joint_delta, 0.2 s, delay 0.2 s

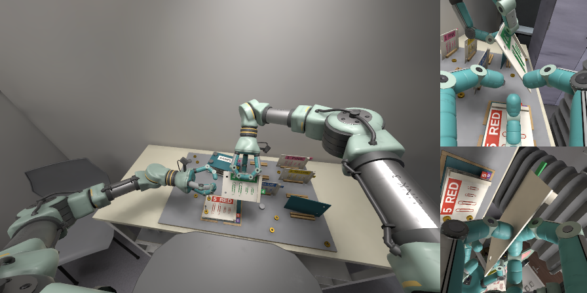R joints 95 7 -109 65 -87 126 10, 428 -25 197, -68 0 -73, -73 0 68, 0, tips 0 -9 132, 5 5 132, -6 5 132. L joints 38 52 -62 104 -40 51 -163, 414 72 168, 0 -100 -2, -76 -1 64, 25, tips 0 20 132, 18 -11 133, -18 -10 133. Torso joints 367. Base. Camera 110 14 629, 74 11 -67, 15 -99 0

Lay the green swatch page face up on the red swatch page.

R500500500500500500500514t500518485i479486476m521486475 L497488504493504506493499t500500500i500500500m500500500 B500500500
